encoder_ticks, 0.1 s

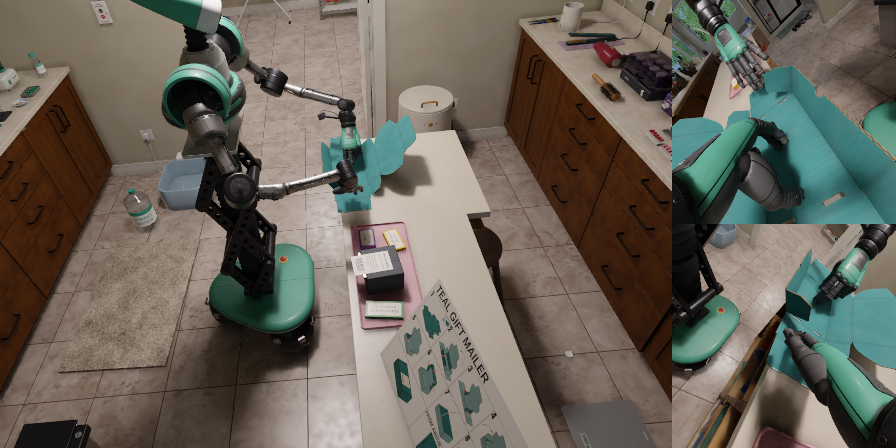R joints 22 44 -29 87 72 -79 -71, 421 -271 919, -1 -20 -98, 7 98 -20, 30, tips 56 104 74, 27 143 97, 4 153 102, -17 140 103, -40 123 85. L joints 33 23 -46 75 71 -67 -65, 447 45 897, 1 -1 -100, -1 100 -1, 63, tips 16 -7 124, 24 -85 125, 6 -84 125, -10 -41 65, -21 -40 58. Torso joints 431. Base. Camera 409 -1493 2007, -2 73 -68, 100 -5 -8
2293,2552,1715,3035,2868,1153,1241,30,56,104,74,27,143,97,4,153,102,-17,140,103,-40,123,85,2422,2305,1523,2902,2858,1285,1314,63,16,-7,124,24,-85,125,6,-84,125,-10,-41,65,-21,-40,58,431,0,0,2048

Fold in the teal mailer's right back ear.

2364,2516,1702,2927,2854,1138,1209,30,56,104,74,27,144,96,4,153,102,-18,144,98,-41,124,84,2419,2299,1520,2878,2858,1292,1295,61,15,-9,124,24,-85,126,7,-85,125,-10,-41,65,-21,-40,58,431,0,0,2048
